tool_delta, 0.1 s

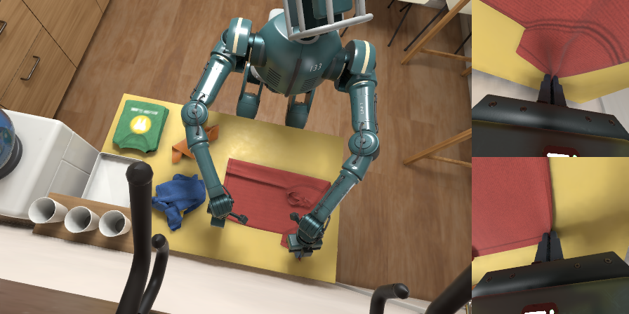R 1 1022 119, 0 100 -1, -19 -1 -98, 4. L 294 1019 -24, 4 91 -42, 100 0 9, 3. Base. Camera 1796, 6 94 33, 100 -6 0

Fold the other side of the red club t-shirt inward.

R499498495496500500498 L496501485501496503497 B500500500
